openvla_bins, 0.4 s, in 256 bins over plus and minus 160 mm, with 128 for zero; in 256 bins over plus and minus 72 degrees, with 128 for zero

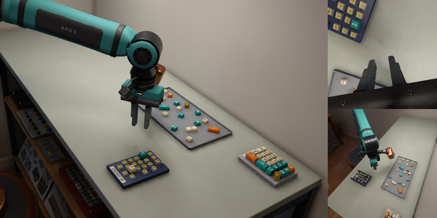R -67 39 1076, -8 86 50, -95 -22 22, 26. Camera 658, 8 -86 -51

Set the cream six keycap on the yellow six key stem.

135 89 198 132 89 105 60
